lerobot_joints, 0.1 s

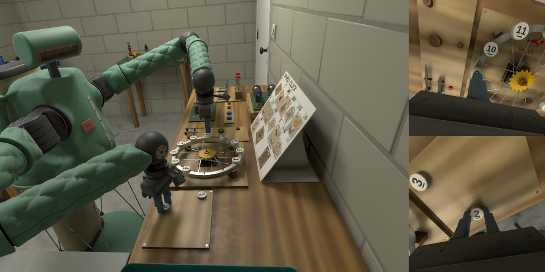R joints 104 78 -100 131 -86 91 -109, 556 -395 16, 0 0 -100, -32 -95 0, 29. L joints 111 28 -102 111 106 -81 82, 664 -24 79, 1 0 -100, 2 -100 0, 0. Torso joints 509. Base. Camera 780 -947 559, -13 87 -48, 99 10 -8
{"right_j1.pos": 103.8, "right_j2.pos": 78.2, "right_j3.pos": -100.0, "right_j4.pos": 130.8, "right_j5.pos": -86.0, "right_j6.pos": 90.7, "right_j7.pos": -109.2, "right_grip.pos": 27, "left_j1.pos": 110.8, "left_j2.pos": 27.7, "left_j3.pos": -102.5, "left_j4.pos": 111.4, "left_j5.pos": 105.6, "left_j6.pos": -80.9, "left_j7.pos": 81.7, "left_grip.pos": 0, "t1.pos": 509.4, "forward.pos": 0.0, "left.pos": 0.0, "turn_left.pos": 0.0}

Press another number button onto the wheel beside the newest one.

{"right_j1.pos": 103.8, "right_j2.pos": 78.2, "right_j3.pos": -100.0, "right_j4.pos": 130.8, "right_j5.pos": -85.9, "right_j6.pos": 90.8, "right_j7.pos": -109.2, "right_grip.pos": 0, "left_j1.pos": 110.8, "left_j2.pos": 27.7, "left_j3.pos": -102.5, "left_j4.pos": 111.4, "left_j5.pos": 105.5, "left_j6.pos": -80.9, "left_j7.pos": 81.7, "left_grip.pos": 0, "t1.pos": 509.4, "forward.pos": 0.0, "left.pos": 0.0, "turn_left.pos": 0.0}
